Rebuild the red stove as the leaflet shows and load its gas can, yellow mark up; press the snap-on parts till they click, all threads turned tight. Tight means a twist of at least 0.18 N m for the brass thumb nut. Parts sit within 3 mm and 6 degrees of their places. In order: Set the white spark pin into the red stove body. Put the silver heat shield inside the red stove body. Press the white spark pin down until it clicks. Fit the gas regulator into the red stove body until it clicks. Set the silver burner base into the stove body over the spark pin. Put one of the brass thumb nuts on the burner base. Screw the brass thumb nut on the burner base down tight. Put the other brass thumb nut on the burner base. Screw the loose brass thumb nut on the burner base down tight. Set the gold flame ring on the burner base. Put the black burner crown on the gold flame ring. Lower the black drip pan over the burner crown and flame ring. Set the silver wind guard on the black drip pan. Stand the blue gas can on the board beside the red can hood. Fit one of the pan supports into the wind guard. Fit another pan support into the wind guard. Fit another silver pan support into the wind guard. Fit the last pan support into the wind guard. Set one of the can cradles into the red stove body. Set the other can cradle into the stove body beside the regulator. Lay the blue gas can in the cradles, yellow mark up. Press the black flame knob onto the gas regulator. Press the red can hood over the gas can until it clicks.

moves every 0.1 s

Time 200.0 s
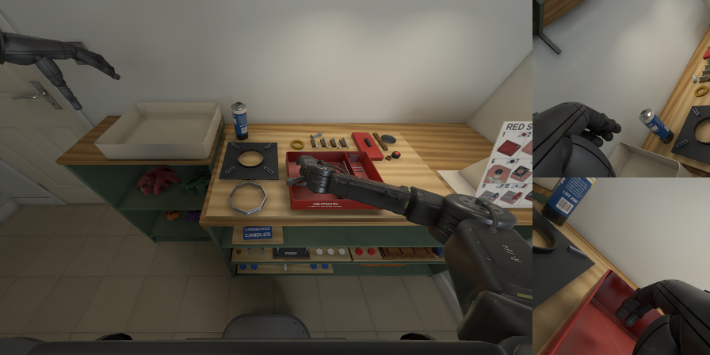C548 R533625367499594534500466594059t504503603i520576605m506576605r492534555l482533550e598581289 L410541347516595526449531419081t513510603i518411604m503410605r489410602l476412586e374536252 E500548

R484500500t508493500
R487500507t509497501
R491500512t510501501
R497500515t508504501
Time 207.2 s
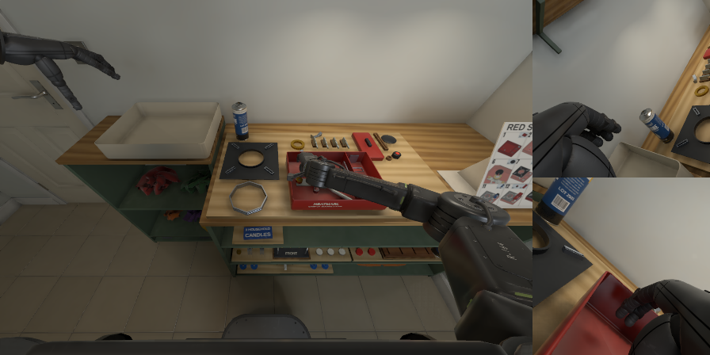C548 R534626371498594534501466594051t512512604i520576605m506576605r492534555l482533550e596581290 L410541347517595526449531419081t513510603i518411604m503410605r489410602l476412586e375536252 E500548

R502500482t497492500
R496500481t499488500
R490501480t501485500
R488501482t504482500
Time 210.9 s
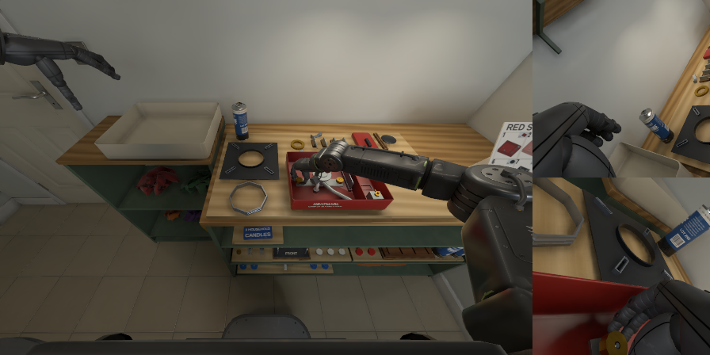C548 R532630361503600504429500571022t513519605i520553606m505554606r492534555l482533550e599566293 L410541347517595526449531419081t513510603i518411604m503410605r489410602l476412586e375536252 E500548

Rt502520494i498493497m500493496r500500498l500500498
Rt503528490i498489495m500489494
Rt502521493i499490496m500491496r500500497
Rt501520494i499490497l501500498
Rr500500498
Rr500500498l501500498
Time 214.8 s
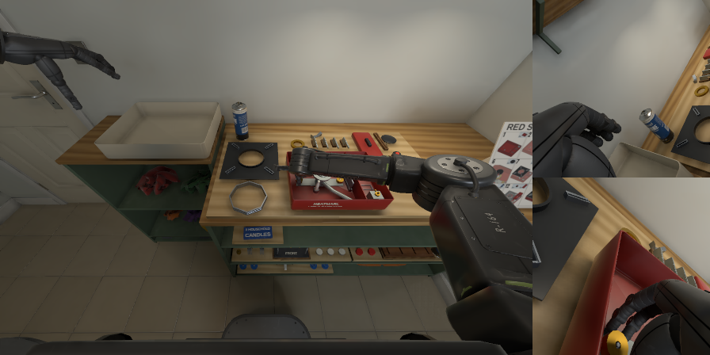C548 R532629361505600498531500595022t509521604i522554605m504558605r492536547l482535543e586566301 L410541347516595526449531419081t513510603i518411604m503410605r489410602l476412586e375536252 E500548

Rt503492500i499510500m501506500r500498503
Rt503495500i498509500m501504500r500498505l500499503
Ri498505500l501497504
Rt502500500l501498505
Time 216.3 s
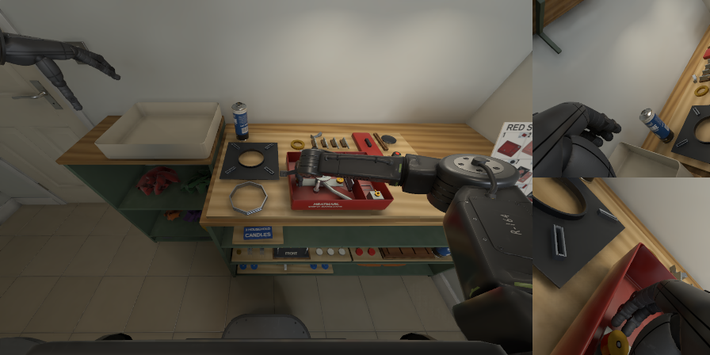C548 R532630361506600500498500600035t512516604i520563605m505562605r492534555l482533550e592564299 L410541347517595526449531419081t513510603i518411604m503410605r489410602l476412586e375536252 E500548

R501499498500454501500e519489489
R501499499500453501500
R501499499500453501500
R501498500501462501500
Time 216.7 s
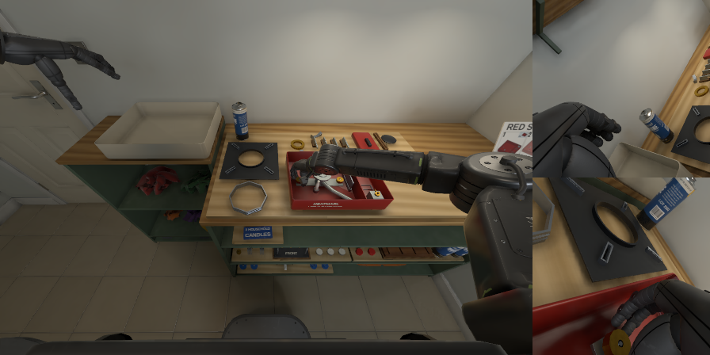C548 R532630360505600502445502584035t512516604i520563605m505562605r492534555l482533550e597560296 L410541347517595526449531419081t513510603i518411604m503410605r489410602l476412586e374536252 E500548

R501498500501477501500
R501498500
hold
hold
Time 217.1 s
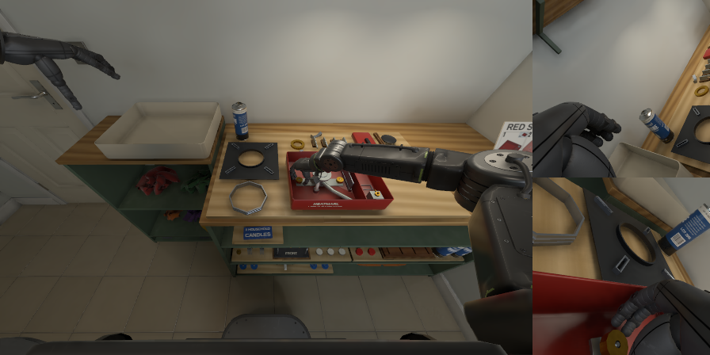C548 R532630361504600503430500571035t512516604i520563605m505562605r492534555l482533550e598559295 L410541347517595526449531419081t513510603i518411604m503410605r489410602l476412586e374536252 E500548

hold
Rt500502500i500498500m500497500
R500500499501500500500t500504500i500496500m500495500
hold
Rt500504500i500496500m500495500
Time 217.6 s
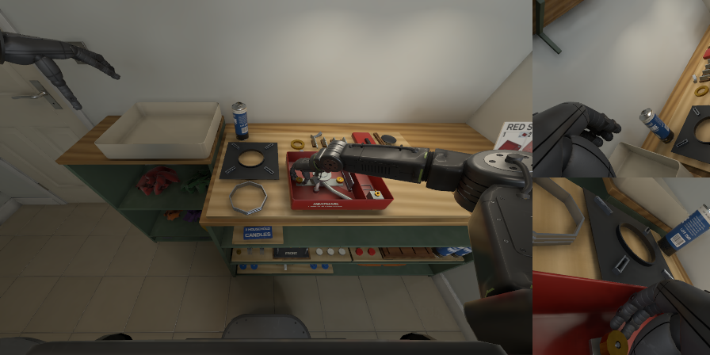C548 R532630361504600504430500571027t513519604i520559605m505558605r492534555l482533550e598559295 L410541347517595526449531419081t513510603i518411604m503410605r489410602l476412586e374536252 E500548

Rt500503500i500496500m500495500
Rt500503500i500496500m500495500
Rt500503500i500496500m500495500
Rt500503500i500496500m500500499
R501499498t500499500i500496500m500501499
Rt500501500i499500500m500498499
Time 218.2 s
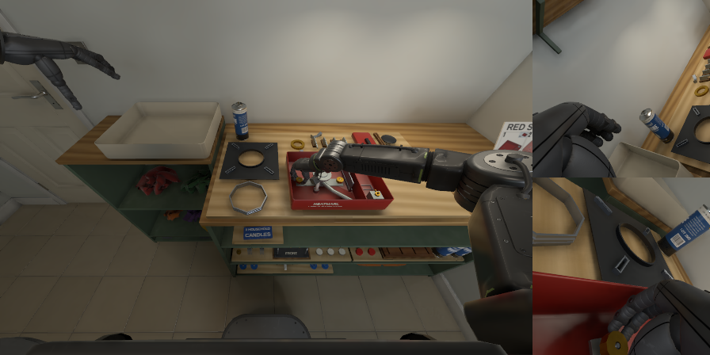C548 R532630361504600504430500571021t513521604i520554605m505555606r492534555l482533550e598559295 L410541347517595526449531419081t513510603i518411604m503410605r489410602l476412586e375536252 E500548

Rt501511498i499496499m500492498r500500499l500500499
Rt502520494i498492497m500488496r500500497l501500498
Rt502518495
R501499499500501501500t502519493i498491497m500488495l501500498
R501499499500508500500r500500498l501500498
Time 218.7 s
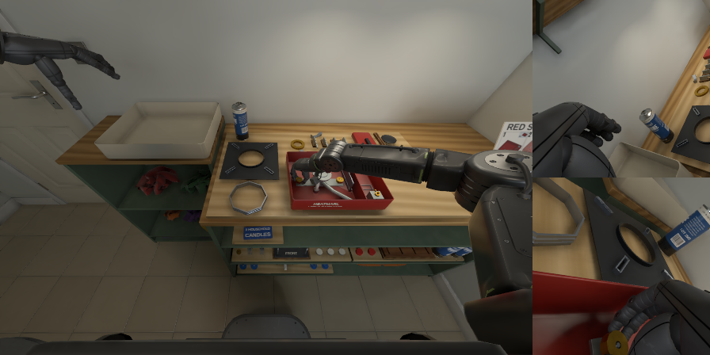C548 R532630361504600504430500571018t513523604i520553605m506554605r492534553l483533548e598559295 L410541347517595526449531419081t513510603i518411604m503410605r489410602l476412586e375536252 E500548

R501499499500515500500m499488495r500500498
R500499499500521500500i499491497r500500498l500500498e497500502
R500499499500523500500
R501499499500523500500t504521493i499490497m500488495r500500498l500500498
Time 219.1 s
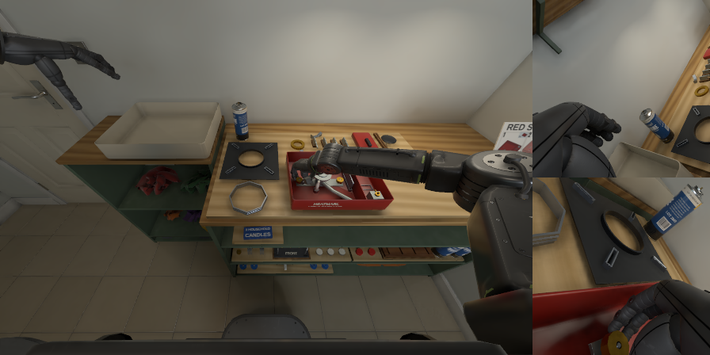C548 R532630361505600503446500584017t510523604i520553605m505554605r492533551l483533546e597559296 L410541347517595526449531419081t513510603i518411604m503410605r489410602l476412586e375536252 E500548

R501499499501523500500t506522492m500487494r500500498
R501499499501523500500t507525490i497489496m499485493l500501498
R501499499501523500500t509527490i497488496r500501498
R501498499500523500500m499484493
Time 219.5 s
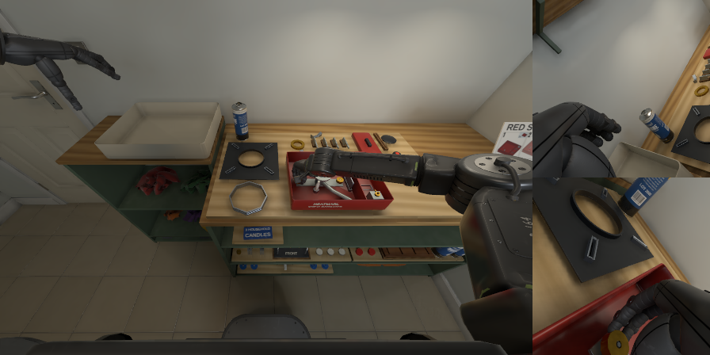C548 R532630361505600502470500595016t507524603i520553605m504553605r492533549l482533544e596562296 L410541347517595526449531419081t513510603i518411604m503410605r489410602l476412586e375536252 E500548

R501498499500524500500t512526490l500501499e489502507
R501499499500524500500t513526489r499501499
R501499499500524500500
R500499498500524500500t516526489m497483492l500501500
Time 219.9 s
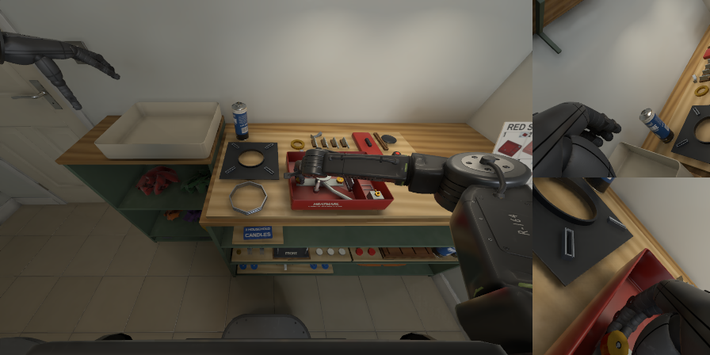C548 R532630361505600501497499600015t504525603i520552605m507554606r491535547l482534543e592563298 L410541347517595526449531419081t513510603i518411604m503410605r489410602l476412586e375536251 E500548

R501499498500524500500
R501499498500524500500t519527489m497482491r500501500e482498510
R500498498500522500500t520526489i497487495m500486493e479492512
R499498499500516499500
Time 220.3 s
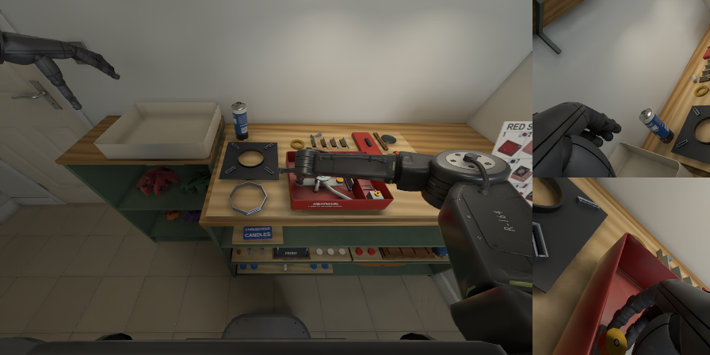C548 R532630361505600499524499597011t506527603i521554605m502547603r491535547l482535543e587563301 L410541347516595526449531419081t513510603i518411604m503410605r489410602l476412586e374536252 E500548

Ri497483493m503495497
hold
hold
Rt518524489i496482493
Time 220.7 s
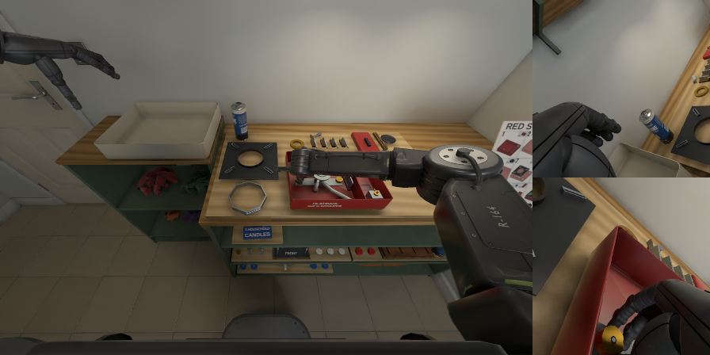C548 R532630361506600499532499595010t507528603i522554605m504546602r491536547l482535543e585562303 L410540347516595526449531419081t513510603i518411604m503410605r489410602l476412586e374536252 E500548

hold
Rt510512496i497490497m500498499
Rt499500500i499500500m500499500
Rt500499500i500501500m500501500
Rt501498500i500501500m500502500
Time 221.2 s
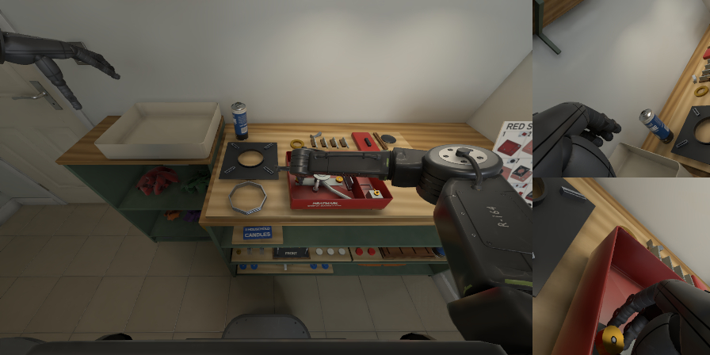C548 R532630361506600499532499595012t506527603i522556606m504547603r491536547l482535543e585562303 L410540347516595526449530419081t513510603i518411604m503410605r489410602l476412586e374536252 E500548

Rt502498500i500501500m500502500
Rt502497500i500502500m500502500
Rt503490501i499508500m501511501r500500501l501499502
R496499499t504490501i499509499m501515501r500498505l500499503
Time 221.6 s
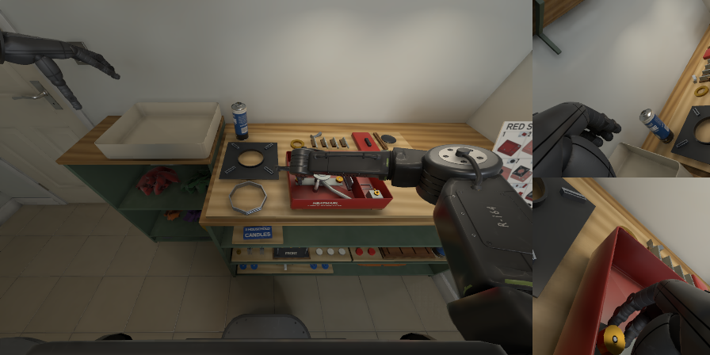C548 R532630361506600499532499595017t507524603i522558606m504550603r491536547l482535543e585562303 L410540347516595526449531419081t513510603i518411604m503410605r489410602l476412586e374536252 E500548

Rt504493501i498505499m502516501l501498504
Ri498500500m502508501r500499503l500499502
Rm501501501r500500502l500500501
Rm500497501r500500502l500500501
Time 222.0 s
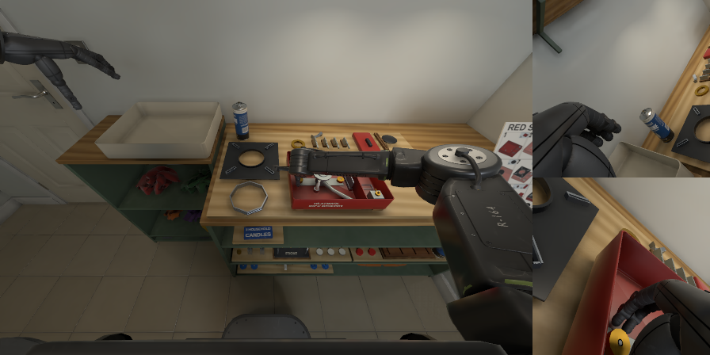C548 R532629361506600499532499595036t512516604i520564605m506566605r492534552l482533547e585562303 L410541347517595526449531419081t513510603i518411604m503410605r489410602l476412586e375536252 E500548

Ri500499500
Rr500500502l500500501
Rt501500501r500500502l500500501
Rl500500501
Rt501500500l500500501
Rl500500501
hold
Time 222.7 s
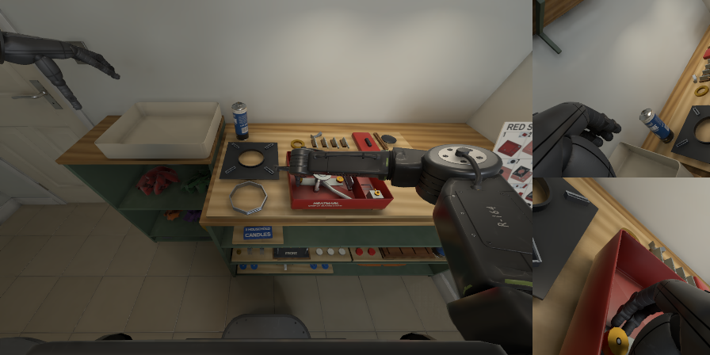C548 R532629361506600499531499595034t513516604i520563605m505562605r492534555l482533549e585562303 L410541347517595526449531419081t513510603i518411604m503410605r489410602l476412586e375536252 E500548

hold
R501491499e498490502
R501482499e499478502
R501474499e499472502
R501472499e498470501
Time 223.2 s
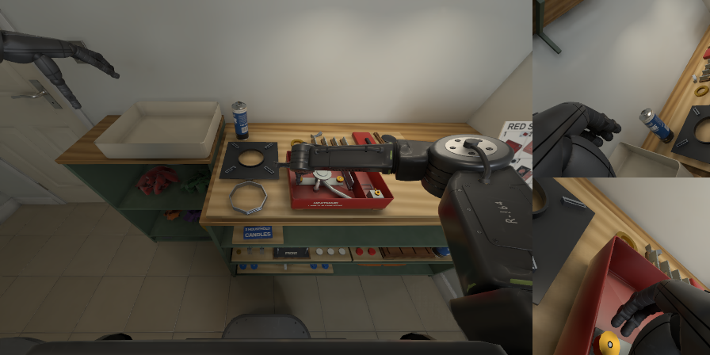C548 R532625361506600499531499595034t513516604i520563605m505562605r492534555l482533549e585556303 L410540347517595526449531419081t513510603i518411604m503410605r489410602l476412586e375536252 E500548

R501471499e498469500
R500470499e497467499
R501469499e496467498
R501469499e496468497
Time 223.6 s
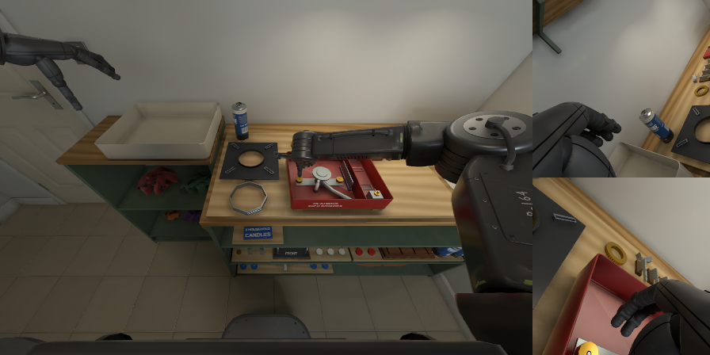C548 R532615361506600499531499595034t513516604i520563605m505562605r492534555l482533549e584545303 L410541347517595526449531419081t513510603i518411604m503410605r489410602l476412586e375536252 E500548

R501478499e496478498
hold
hold
hold
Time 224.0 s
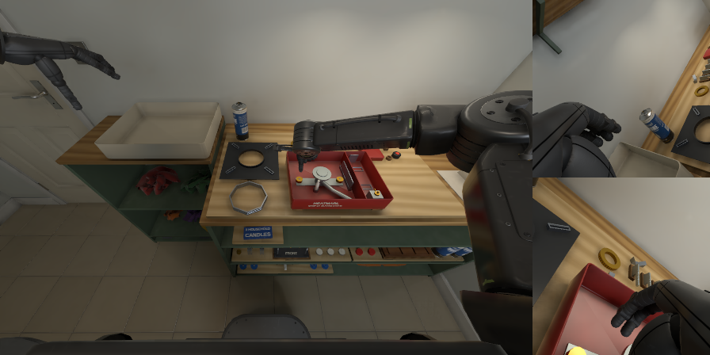C548 R532610361506600499531499595034t513516604i520563605m505562605r492534555l482533549e584539302 L410541347517595526449531419081t513510603i518411604m503410605r489410602l476412586e375536252 E500548

hold
hold
hold
B504495500
B512486500
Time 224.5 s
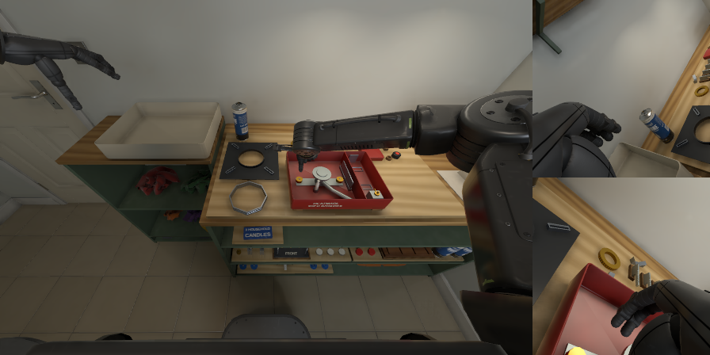C548 R532610361506600499531499595034t513516604i520563605m505562605r492534555l482533549e584539303 L410541347517595526449531419081t513510603i518411604m503410605r489410602l476412586e375536252 E500548

B520476501
R506502502499500501500 B528467501
B534459500
R502500500 B538454500
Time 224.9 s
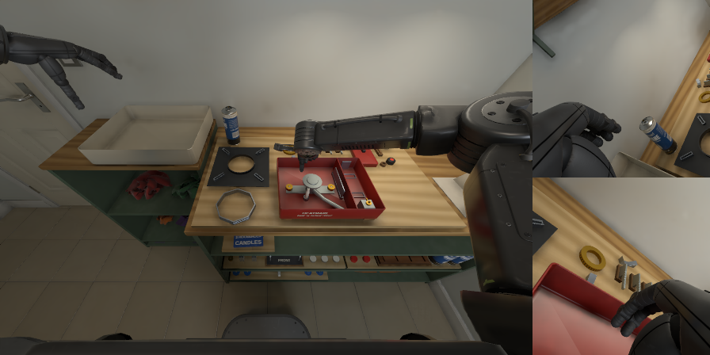C548 R533610361506600498531500595034t513516604i520563605m505562605r492534555l482533549e585540302 L411541348516595526449531420081t513510603i518411604m503410605r489410602l476412586e376536253 E500548

B540452501
B542451501
B541452501
B538455501
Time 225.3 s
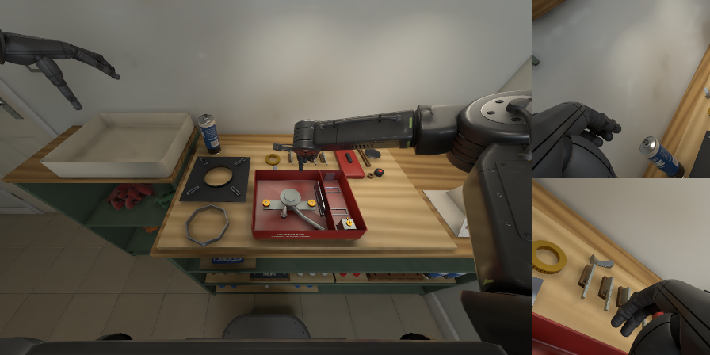C548 R532610361505600498531500595034t513516604i520563605m505562605r492534555l482533549e584539302 L410541347517595526449531419081t513510603i518411604m503410605r489410602l476412586e374536252 E500548

B533460500
B527467500
B519477500
B511487500
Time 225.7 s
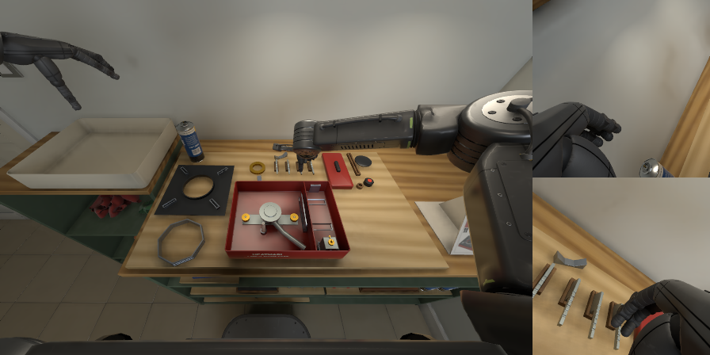C548 R531610360505600498531500595034t513516604i520563605m505562605r492534555l482533549e582539301 L410541346516595526449530419081t513510603i518411604m503410605r489410602l476412586e373536250 E500548

hold
hold
hold
hold
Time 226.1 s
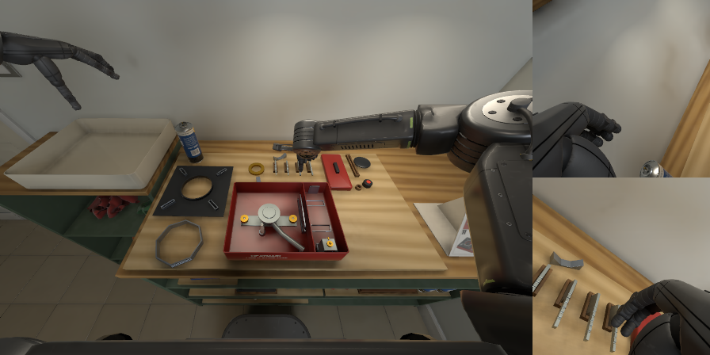C548 R532609361506600499531500595034t513516604i520563605m505562605r492534555l482533549e585539302 L410541347517595526449531420081t513510603i518411604m503410605r489410602l476412586e375537252 E500548

hold
hold
hold
hold
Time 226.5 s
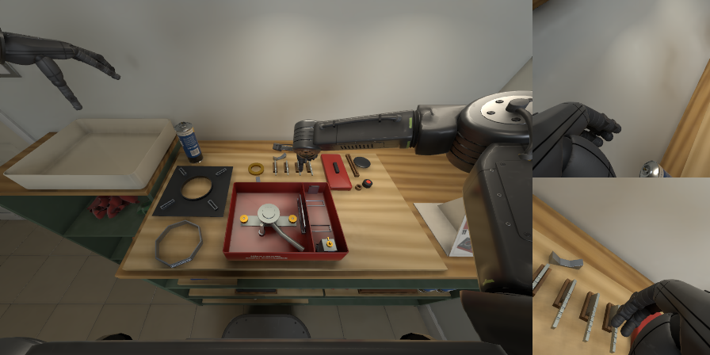C548 R532610361505600498531500595034t513516604i520563605m505562605r492534555l482533549e584539302 L410541347516595526449530419081t513510603i518411604m503410605r489410602l476412586e374536252 E500548

R490502504500494500500t500498500i500502500m500502500
R479506510500488501500t500493500i500507500m500508500
R469510515500482501500t500487500i500513500m500513500
R464512518500479502500t500483500i500516500m500517500
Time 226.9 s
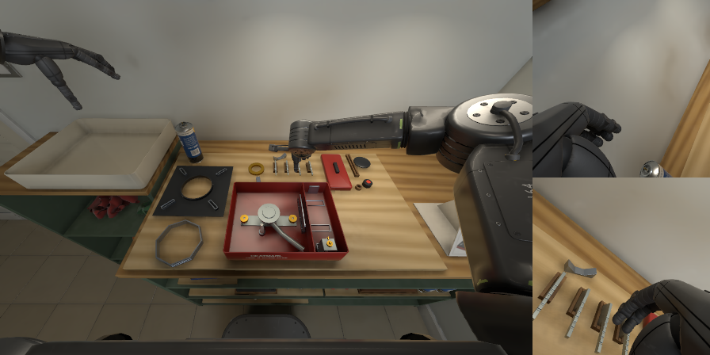C548 R527611363505600498523500597042t513513604i520567606m505567606r492534555l482533549e580541304 L410541347517595526449531419081t513510603i518411604m503410605r489410602l476412586e375536252 E500548

R461512519500477502500t500482500i500518500m500518500e476513510
R460512519501476502500t500486500i500510500m500513500e474514510
R460512518501476502500i500507499e473514509
R460512519501476503500e471516509
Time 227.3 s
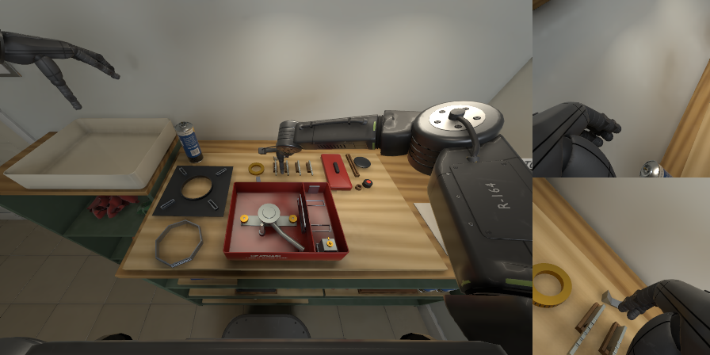C548 R512616371504600499493501600081t512492604i520585605m505587606r492534555l482533549e572546307 L410541347516595526449531419081t513510603i518411604m503410605r489410602l476412586e375536252 E500548

R460512519500477503500e469519508
R460512520501477503500
R460512519501477502500
R462513518501477502500
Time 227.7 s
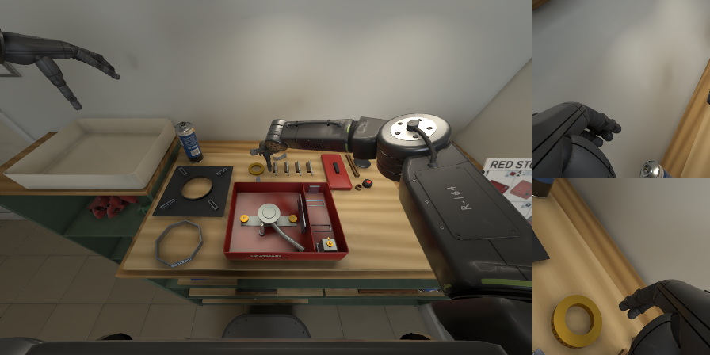C548 R498620378502600499466501594081t513491603i520587605m505587606r492534555l482533549e561552310 L410541347516595526449531419081t513510603i518411604m503410605r489410602l476412586e375536252 E500548

R471516514501482502500
R481519509501488502500
R490515504
hold
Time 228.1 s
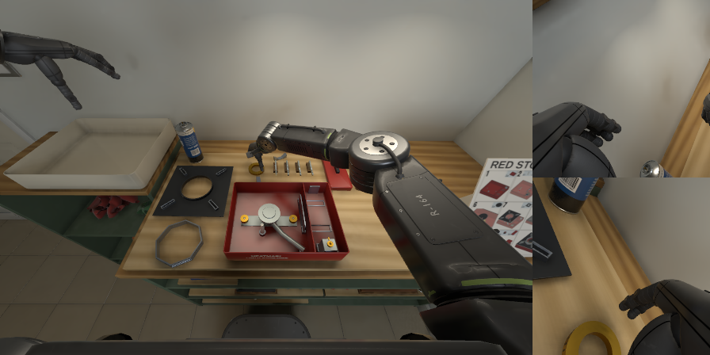C548 R490626382500600500451500587081t513491603i520587605m505587606r492534555l482533549e552561310 L410541347517595526449531419081t513510603i518411604m503410605r489410602l476412586e375536252 E500548

hold
hold
hold
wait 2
R502499498
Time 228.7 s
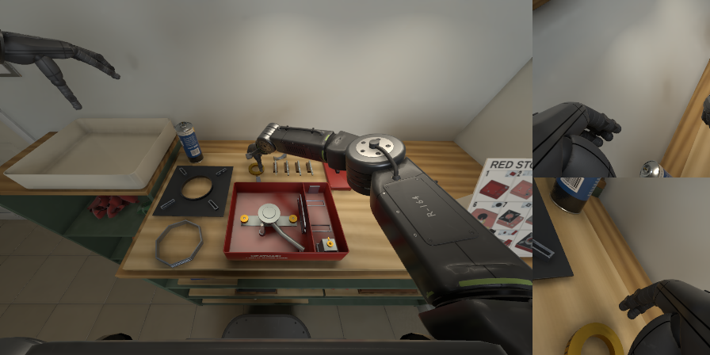C548 R489627382500600500451500587081t513491603i520587605m505587606r492534555l482533549e552562310 L410541347517595526449531419081t513510603i518411604m503410605r489410602l476412586e375536252 E500548

hold
hold
hold
R502507499
R502515499
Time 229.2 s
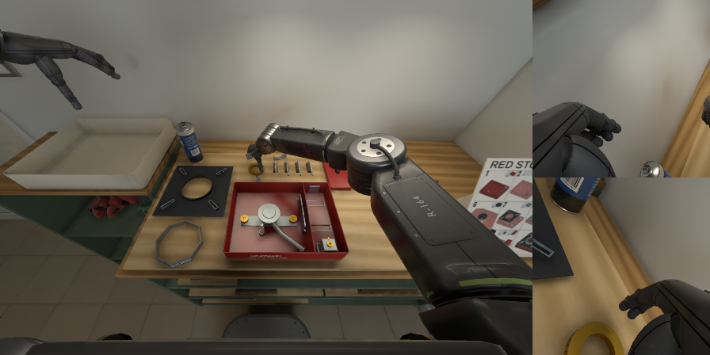C548 R490627382500600500451500587081t513491603i520587605m505587606r492534555l482533549e552562310 L410541347517595526449531419081t513510603i518411604m503410605r489410602l476412586e375536252 E500548

R501521499
R501521499
R501515499
hold
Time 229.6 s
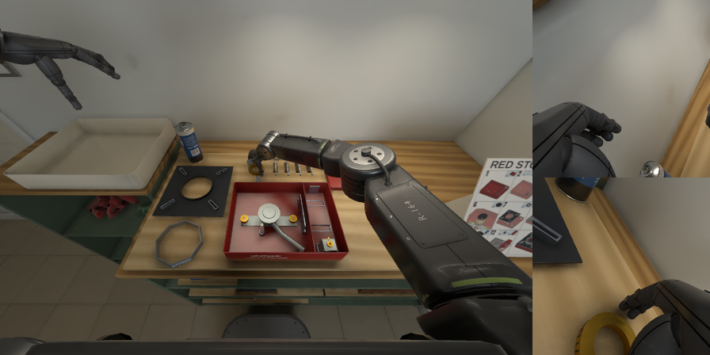C548 R490634382500600500451500587081t513491603i520587605m505587606r492534555l482533549e550567309 L410541347517595526449531419081t513510603i518411604m503410605r489410602l476412586e375536252 E500548

R501501498500500500500
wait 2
Rm500500499
Rt500509501i500493501m500496500l501499501
hold
